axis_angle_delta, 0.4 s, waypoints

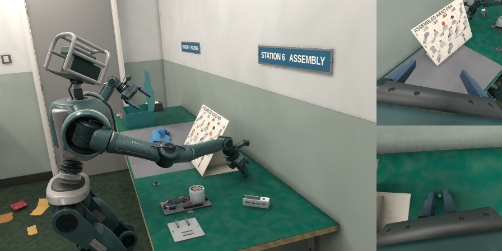R 728 -127 26, 53 13 -84, 24 -97 0, 20. L 350 421 315, 71 -40 -58, -68 -61 -41, 110. Base. Camera 122 -1462 694, 24 93 -28, 96 -27 -7

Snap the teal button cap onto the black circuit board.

right position: 0.0 -0.1 -0.5; rotation: 0.43 -0.03 -0.90 0.1; gripper: 0.0
left position: 0.0 0.0 0.0
base: 0.0 0.0 0.0
